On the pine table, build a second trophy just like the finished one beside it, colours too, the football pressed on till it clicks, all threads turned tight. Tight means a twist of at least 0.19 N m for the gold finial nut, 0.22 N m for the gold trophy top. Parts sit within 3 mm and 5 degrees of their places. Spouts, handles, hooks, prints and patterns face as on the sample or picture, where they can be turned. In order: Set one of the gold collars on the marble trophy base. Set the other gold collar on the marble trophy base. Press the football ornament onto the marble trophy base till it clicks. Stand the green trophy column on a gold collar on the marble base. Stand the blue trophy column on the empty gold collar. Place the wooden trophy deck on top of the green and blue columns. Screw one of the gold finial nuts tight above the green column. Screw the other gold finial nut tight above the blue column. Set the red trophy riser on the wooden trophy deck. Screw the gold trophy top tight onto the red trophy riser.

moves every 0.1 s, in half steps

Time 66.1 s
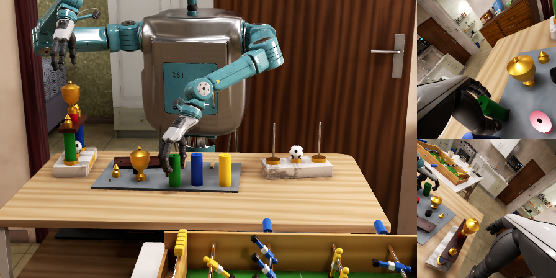C516 R389573734500600500480500402096t515488623i521606624m504606625e355564806 L476635663501600500557499582050t515486625i524421626m506421626e545566724

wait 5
L498500500
hold
hold
hold
Lt500494500i500505500m500506500
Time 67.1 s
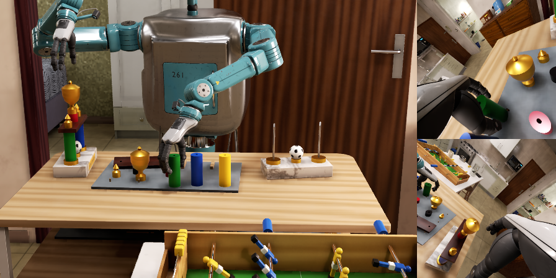C516 R389573734500600500480500402096t515488623i521606624m504606625e355564806 L476636663501600500557500582050t515486625i524421626m506421626e545567724

hold
Lt500494500i500506500m500506500
Lt500495500i500506500m500506500
Lt500495500i500506500m500506500
Lt500495500i500506500m500506500
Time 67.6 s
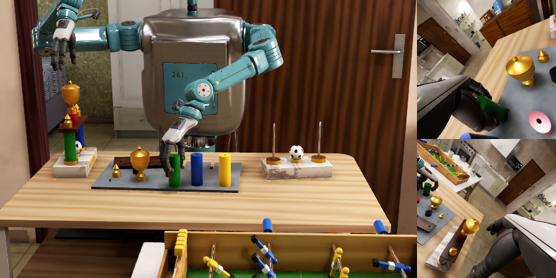C516 R389573734500600500480500402096t515488623i521606624m504606625e355564806 L476636663501600500557500582033t516478625i524430626m506430626e545567724

Lt500495500i500506500m500506500
Lt500495500i500506500m500503500
Lt500498499i500502499m500502499
Lt500491498i499504499m500505498
Lt501484496i499506498m500508497
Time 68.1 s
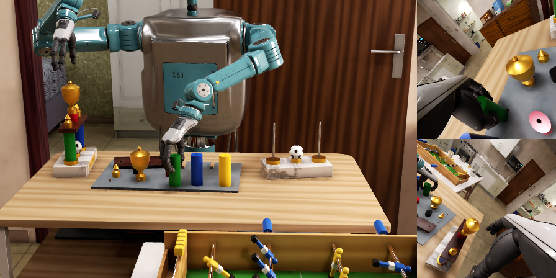C516 R389573734500600500480500402096t515488623i521606624m504606625e355564806 L476636663501600500557500582027t515476625i524434626m506434626e545567724

Lt501479494i498509497m500510496
L500494500
L500484500i499509497m499511496
L502462500t502481495
L504438501
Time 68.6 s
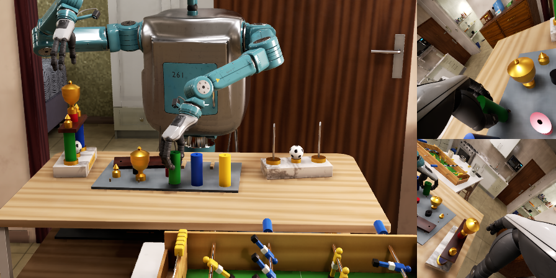C516 R389573734500600500480500402096t515488623i521606624m504606625e355564806 L476632663501600500557500582025t515474624i524435625m506434626e546565724

L515416505500502500500
L531398510500506500500e548444504
L552392514500510500500e565440509
L572398520500512500500e581446516
L589412525502514500500e593458524
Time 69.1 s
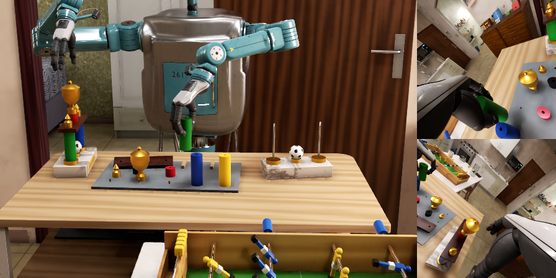C516 R389573734500600500480500402096t515488623i521606624m504606625e355564807 L486607666500600499562500579025t516474624i524435625m506434626e560551726

L600424528502514500500
L608436531502514500500
L615448531500514500500
L619458533500516500500
L621466534502516500500e591502557
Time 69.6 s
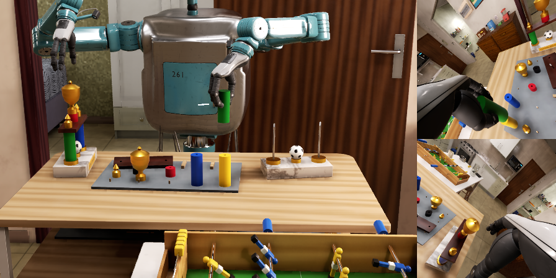C516 R389573734500600500480500402096t515488623i521606624m504606625e355564807 L514591674500600499572501570025t516474624i524435625m506434626e587548737

L624474536502514500500
L626482535502514500500
L628490535502514498500
L628494535502516498500
L626500535502516500500
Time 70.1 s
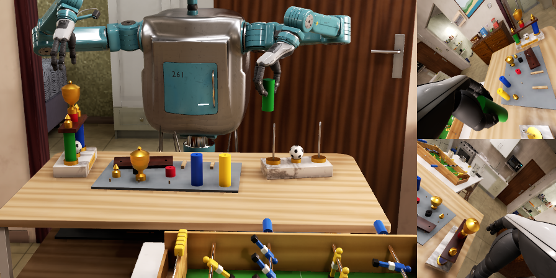C516 R389573734500600500480500402096t515488623i521606624m504606625e355564807 L546586684500600499580500560025t516474624i524435625m506434626e606552754

L625506533502514500500
L625514533502512500500
L619520533502510498500
L604528530502508498500
L580534522
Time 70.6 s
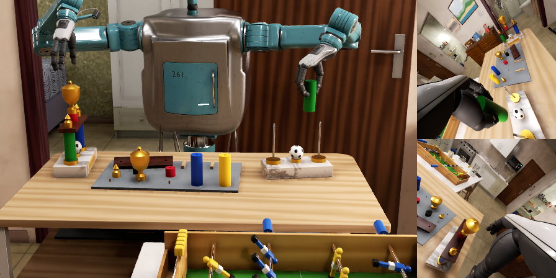C516 R389573734500600500480500402096t515488623i521606624m504606625e355564807 L577590693500600499586500551025t516474624i524435625m506434626e616558769

L550536514
L522532506500500500500
L506522501
hold
hold
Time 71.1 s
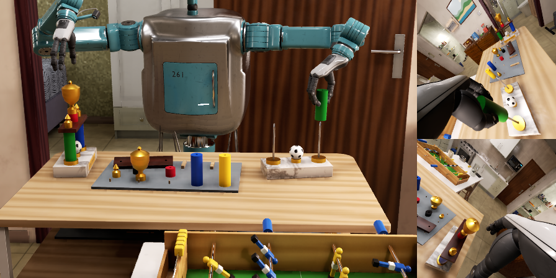C516 R389573734500600500480500402096t515488623i521606624m504606625e355564807 L584596694500600500586500550025t516474624i524435625m506434626e618560773

hold
L498500498500500498500
L495504497497500496500
L495506497
L498508500500500498500
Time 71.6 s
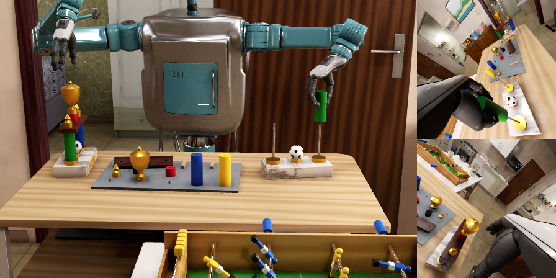C516 R389573734500600500480500402096t515488623i521606624m504606625e355564807 L583597694502600498586499550025t516474624i524435625m506434626e618560773

L500510500
L500510500
L500508500
L500508500
L500508500
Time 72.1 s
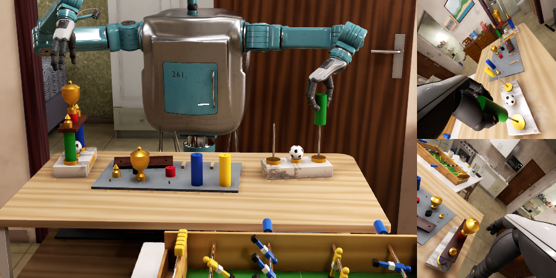C516 R389573734500600500480500402096t515488623i521606624m504606625e355564807 L583600694502600499586499550025t516474624i524435625m506434626e618560773

L500510500
L500510500
L500510500
hold
L500500500
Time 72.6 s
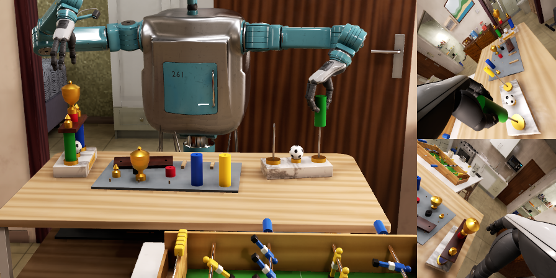C516 R389573734500600500480500402096t515488623i521606624m504606625e355564807 L583601694502600498586499550025t516474624i524435625m506435626e618561773

hold
hold
hold
hold
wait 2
L502500500
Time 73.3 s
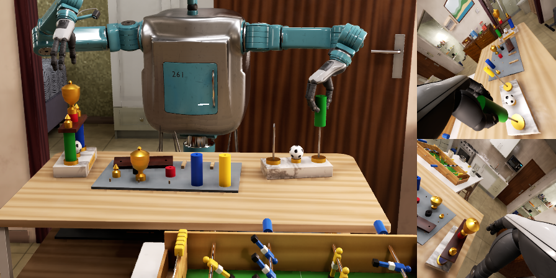C516 R389573734500600500480500402096t515488623i521606624m504606625e355564807 L583601694502600499586499550025t516474624i524435625m506435626e618561773

L502500498
L502500498
L502500502
hold
L501500504
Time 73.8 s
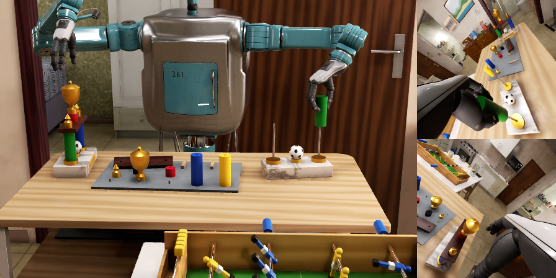C516 R389573734500600500480500402096t515488623i521606624m504606625e355564807 L584601694502600499586499550025t516474625i524435625m506435626e618561773

L498500502
L496500501
hold
L498498498
hold
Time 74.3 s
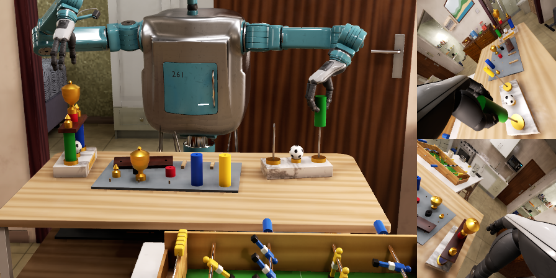C516 R389573734500600500480500402096t515488623i521606624m504606625e355564807 L583601694502600499586499550025t516474625i524435625m506435626e618561773

L499500496
L502504498
L502508500
hold
L500502502
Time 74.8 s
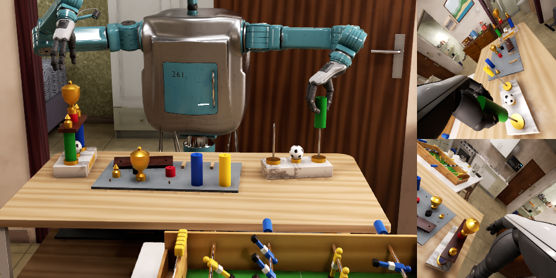C516 R389573734500600500480500402096t515488623i521606624m504606625e355564807 L583602694502600499587499550025t516474625i524435625m506435626e618561773

hold
hold
L500502500
L500518500
L500538500
L500562500
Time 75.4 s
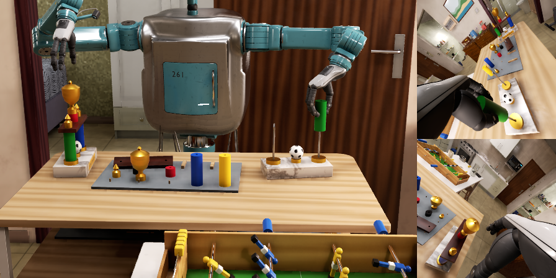C516 R389573734500600500480500402096t515488623i521606624m504606625e355564807 L583606694502600499586499550025t516474625i524435625m506435626e618561773

L500580500
L500580500
L500568500
L500546500
L500530500t501485496i498506499m500508497
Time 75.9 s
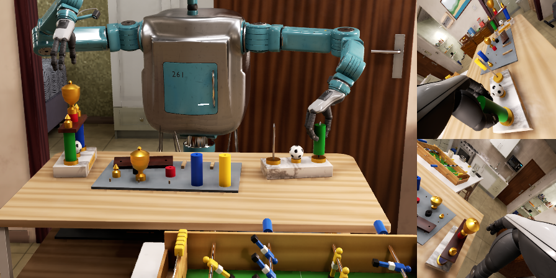C516 R389573734500600500480500402096t515488623i521606624m504606625e355564807 L584624694502600499586499550025t516474625i524435625m506435626e618564773

L500516500t500495499i499502500m500503499
L500508500t500501500i500499500m500499500
Lt500501500m500499500
Lt500501500i501498500m500498500
Lt500502500i500498500m500498500
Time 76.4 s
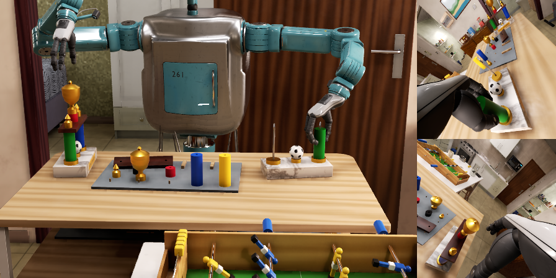C516 R389573734500600500480500402096t515488623i521606624m504606625e355564807 L584626694502600499586499550029t516477625i524434625m506433626e618564772

Lt500504500i500496500m500496500
Lt500503500
Lt500501500m500497500
L500492500t500502500i500495500m500495500
L500476500t500505500i500493500m500493500
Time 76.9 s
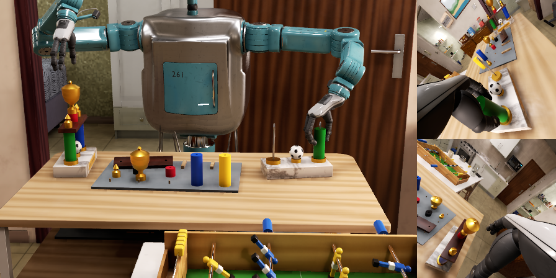C516 R389573734500600500480500402096t515488623i521606624m504606625e355564807 L584626694502600499586499550037t515480625i524429625m506428626e618564773

L500450500
L500422500t500503500
L491408498t500502500i500497500m500498500
L478412494
L450430484
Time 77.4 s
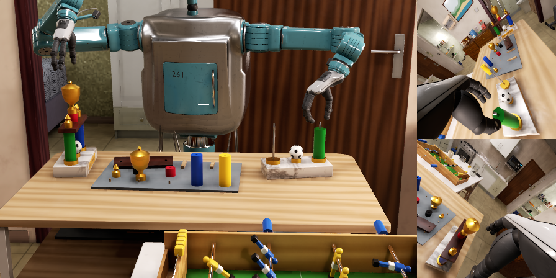C516 R389573734500600500480500402096t515488623i521606624m504606625e355564807 L582607694502600498586499550049t515485625i524422625m506421626e618562773

L417450472
L393470465e471482441
L382484463500500502500e462482432
L380494463e455484430
L380504463500498502500e449488429
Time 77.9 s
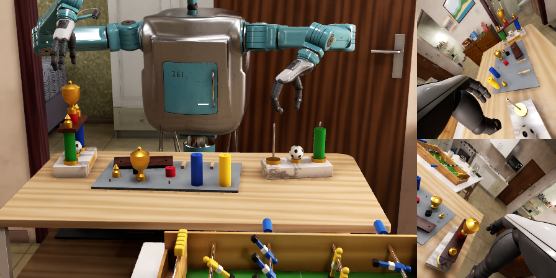C516 R389573734500600500480500402096t515488623i521606624m504606625e355564807 L555599685502600499586499550049t515485625i524421625m506421626e609558757

L380508462
L382514461
L382518463500500502500
L383522465
L384528465e416500442
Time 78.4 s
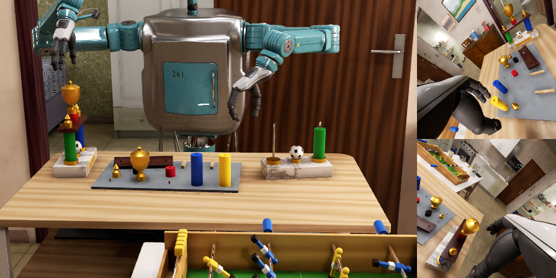C516 R389573734500600500480500402096t515488623i521606624m504606625e355564807 L524603675501600500586499551049t515485625i524421625m506421626e591557739

L386532464498498502500e411502447
L391538465e409510454
L397546468
L415552473
L439554480
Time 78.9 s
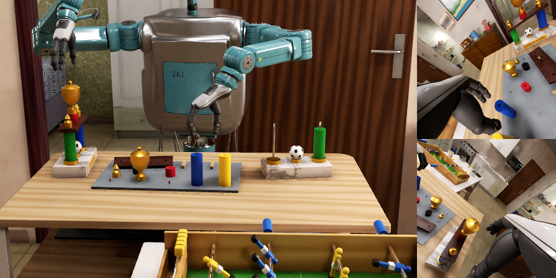C516 R389573734500600500480500402096t515488623i521606624m504606625e355564807 L496613666500600500586499552049t515485625i524421625m506421626e568561727

L465548487
L487536495
L498520498
L502508500500500500500
hold
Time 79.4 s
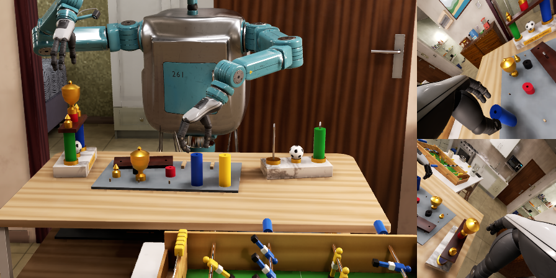C516 R389573734500600500480500402096t515488623i521606624m504606625e355564807 L491621664500600500586500552049t515485625i524421625m506421626e562565726

hold
L500520500
L502540500
L502556500
L502558500e494524501
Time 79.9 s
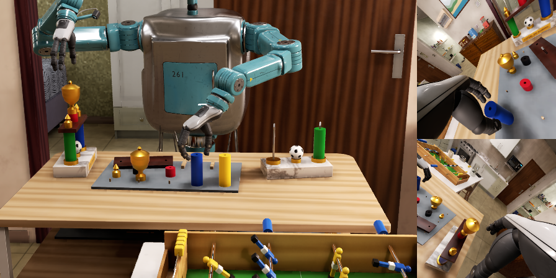C516 R389573734500600500480500402096t515488623i521606624m504606625e355564807 L492628664500600500586500552049t515485625i524421625m506421626e562569726

L500548500
L500530500
L500514500
L500504500
hold
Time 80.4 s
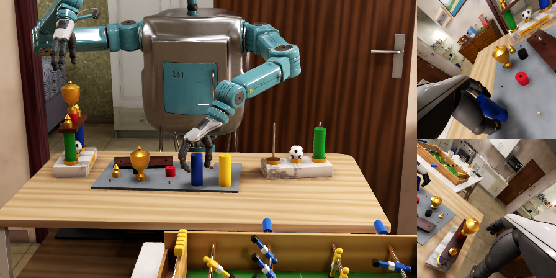C516 R389573734500600500480500402096t515488623i521606624m504606625e355564807 L492636664500600500586500552049t515485625i524421625m506421626e561572726

hold
Lt500494499i499505500m500506499
hold
Lt500495500i500505500m500506500
Lt500497500i500505500m500505500
Lt500497500i500505500m500505500
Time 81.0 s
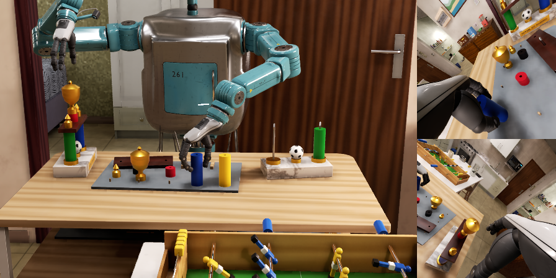C516 R389573734500600500480500402096t515488623i521606624m504606625e355564807 L492636664500600500586500552037t515479624i524427625m506428625e560572726

Lt500497500i500505500m500505500
Lt500497500i500505500m500505500
Lt500497500i500505500m500505500
Lt500499500i500505500m500502500
Li500501500
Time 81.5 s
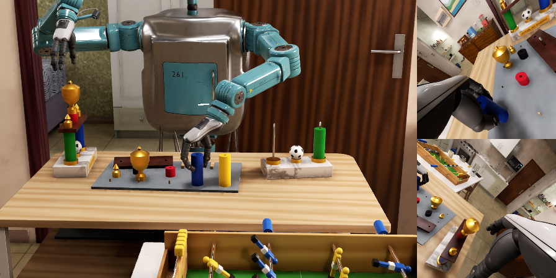C516 R389573734500600500480500402096t515488623i521606624m504606625e355564807 L492636664500600500586500552028t515477624i524434626m506434626e561572726

Lt500492499i500502499m500503499
Lt501485497i499505498m500507497
Lt501481495i499508497m500509496
hold
L500494500t501482495i499509498m500510497
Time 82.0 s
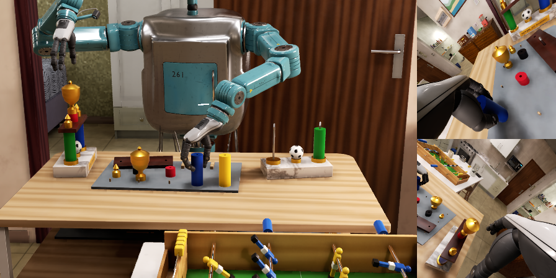C516 R389573734500600500480500402096t515488623i521606624m504606625e355564807 L492636664500600500586500552025t515475624i524435625m506434625e561572726

L500482500
L502462502
L507438503m499510496
L520416508
L542402518e556444513
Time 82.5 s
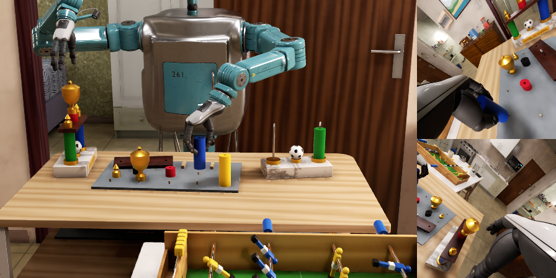C516 R389573734500600500480500402096t515488623i521606624m504606625e355564807 L495621666500600500586500552025t515475624i524435625m506435625e565566727

L565400527e574442522
L581406536e584452532
L590418543502502500500e588466541
L599426545e590472551
L606438548
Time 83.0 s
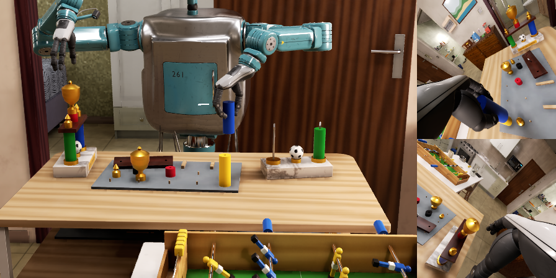C516 R389573734500600500480500402096t515488623i521606624m504606625e355564807 L517599676500600500586500551025t515475624i524435625m506435625e586555736

L610448549502502500500
L612458550
L612472550
L601490544
L579512535
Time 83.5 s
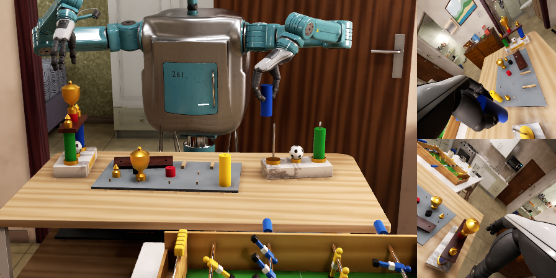C516 R389573734500600500480500402096t515488623i521606624m504606625e355564807 L545591689500600500586500551025t515475624i524435625m506435625e607555754

L552526522
L522528510
L505520503500502500500
L500510500
hold
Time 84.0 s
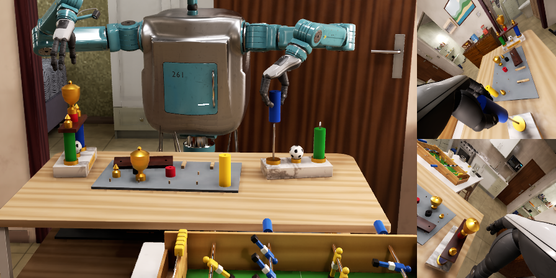C516 R389573734500600500480500402096t515488623i521606624m504606625e355564807 L549596691500600500587500550025t515475624i524435625m506435625e611558759

hold
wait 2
L500502498
L499506496
L500508498
L500510500
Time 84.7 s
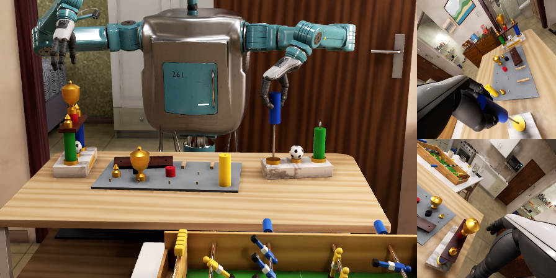C516 R389573734500600500480500402096t515488623i521606624m504606625e355564807 L549598690500600500587500550025t515475624i524435625m506435625e610558759

L500510500
L500508500
L500508500
L500510500
L500510500t502482495
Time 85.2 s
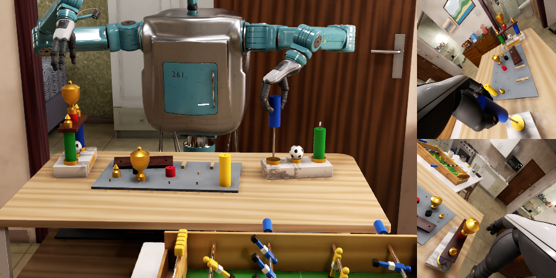C516 R389573734500600500480500402096t515488623i521606624m504606625e355564807 L549600690500600500587500550025t515475624i524435625m506435625e610559759

L500510500
L500508500e500494500
L500508500
hold
hold
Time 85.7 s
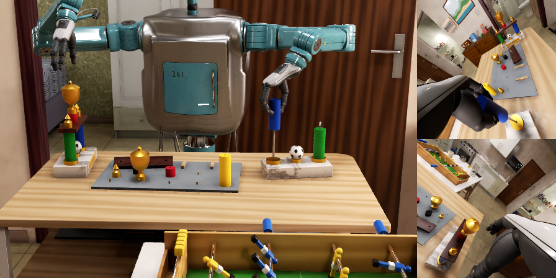C516 R389573734500600500480500402096t515488623i521606624m504606625e355564807 L549602690500600500587500550025t516475624i524435625m506435625e611558759

hold
L500518500
L500538500
L500564500
L500580500
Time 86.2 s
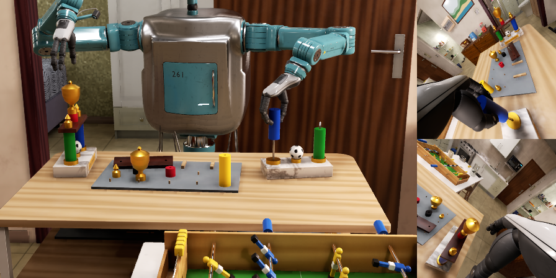C516 R389573734500600500480500402096t515488623i521606624m504606625e355564807 L549612690500600500587500550025t516475624i524435625m506435625e611560759

L500580502
L500568502
L500546500
L500528500t501486496i498507498m500507497
L500516500t500495499i499502499m500503499
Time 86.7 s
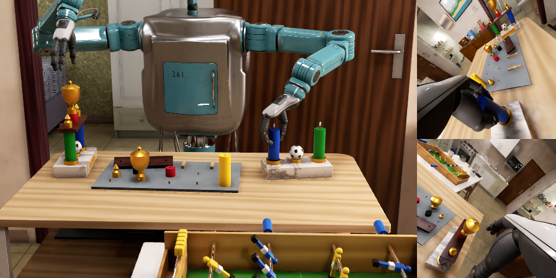C516 R389573734500600500480500402096t515488623i521606624m504606625e355564807 L549625690500600500587500550025t516475624i524435625m506435625e610565758

L500508500t500501500i500499500m500499500
Lt500501500i501499500
Lt500501500i501498500m500498500
Lt500502500i500497500m500498500
L500502500t500503500i500496500m500496500
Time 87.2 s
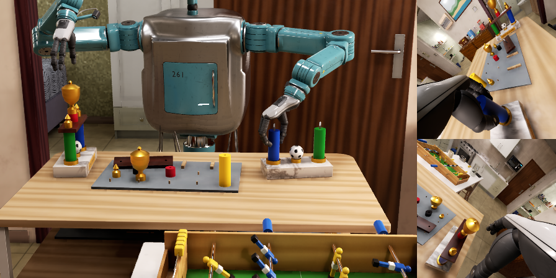C516 R389573734500600500480500402096t515488623i521606624m504606625e355564807 L549626690500600500587500550031t516478624i525432625m506432625e610565758

hold
L500498500t500501500i500497500m500497500
L500486500t500505500i499493500m500493500
L500468500i499493500m500493500
L500438500
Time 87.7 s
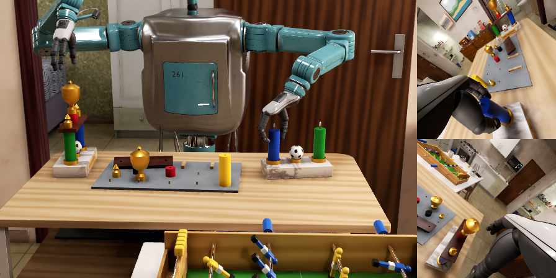C516 R389573734500600500480500402096t515488623i521606624m504606625e355564807 L549622690500600500587500550045t515483624i524423625m506423626e610564759

L498412500t500501500i500499500m500499500e503472504
L486408503500498500500t500505500i500495500m500495500
L466418505502494498500t500511500i500489500m500489500
L433442510502486498500t500511500i500489500m500489500
L399464517503474495500
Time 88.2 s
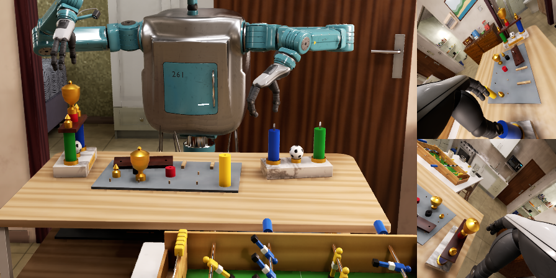C516 R389573734500600500480500402096t515488623i521606624m504606625e355564807 L539602692502600501583498556066t515494624i524412625m506412626e609558757

L380482521503464495500
L376496522505458495500e438470435
L376508522505456497500e422468430
L376514522505454497500e405470428
L376520522505454497500e389478429
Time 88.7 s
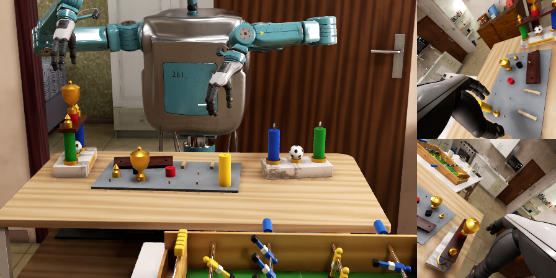C516 R389573734500600500480500402096t515488623i521606624m504606625e355564806 L507602698505600507556492583069t515495624i524411625m506411626e591551739

L378524521506454499500e376486436
L380532521506454499500e366492446
L382536520508454498500
L384542520508456498500
L386550522506456501500
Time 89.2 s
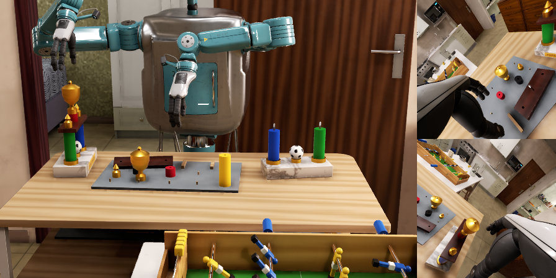C516 R389573734500600500480500402096t515488623i521606624m504606625e355564807 L475612703503599515518485597069t515495624i524411625m506411626e555550726

L396558519504460501500
L408564517504466501500e381536506
L431564514502478502500
L455560509500490500500
L478546504500496500500
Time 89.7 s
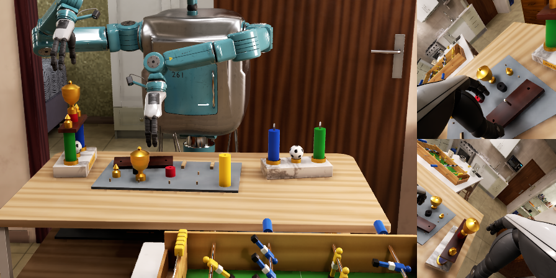C516 R389573734500600500480500402096t515488623i521606624m504606625e355564806 L457628706500598518496482598069t515495624i524411625m506411626e529560727

L492532502
L498516500
L500506500
hold
hold
L502512500
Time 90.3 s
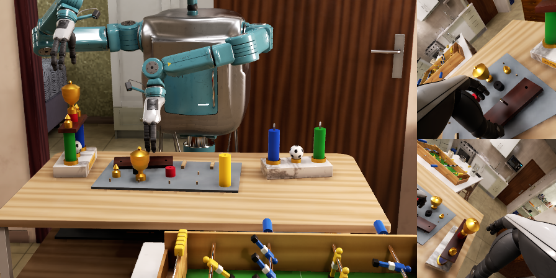C516 R389573734500600500480500402096t515488623i521606624m504606625e355564807 L456631706500598518496482598069t515495624i524411625m506411626e527562727

L500526500500500502500
L500542500
L500552500498500500500
L500552502498500500500e493524504
L500542500e493518504
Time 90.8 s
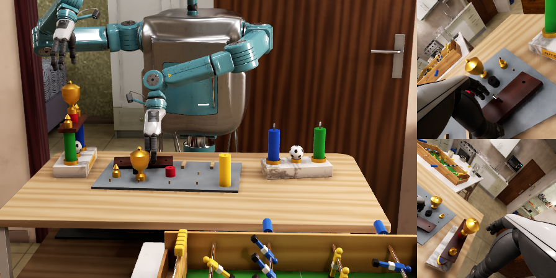C516 R389573734500600500480500402096t515488623i521606624m504606625e355564807 L456641707499598518496482598069t515495624i524411625m506411626e526568727

L500528500
L500518500
L500508500
hold
hold
Lt500494500i500505500m500505500
